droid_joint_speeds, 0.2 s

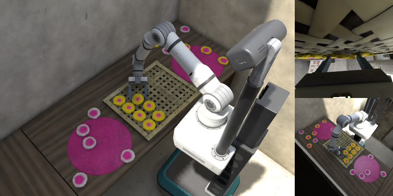R joints 7 60 96 37 77 16, 490 77 42, -53 66 -53, -77 -63 -1, 81. Torso joints 544. Base. Camera -155 822 1360, 36 -47 -80, -79 -62 1

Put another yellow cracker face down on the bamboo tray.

[0.00, -0.01, 0.00, 0.00, 0.01, 0.01, 0.21, 0.000, 0.000, 0.000, 0.00]
